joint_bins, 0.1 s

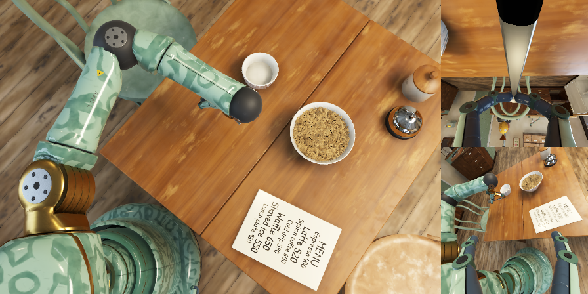R joints 92 42 -31 128 -75 87 -39, 322 -42 326, 24 72 -65, 69 -60 -41, 83, tips 0 -50 96, 0 49 97. L joints 117 68 -116 106 81 -115 71, 338 377 98, -38 50 -78, -80 -60 0, 2, tips 0 5 84, 0 -7 85. Torso joints 218. Camera 335 49 896, 2 24 -97, 99 -11 -1

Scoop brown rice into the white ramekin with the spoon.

128 128 128 128 128 128 128 255 128 128 128 128 128 128 130 128 130 134 120 133 109 0 128 128 128 128 128 128 128
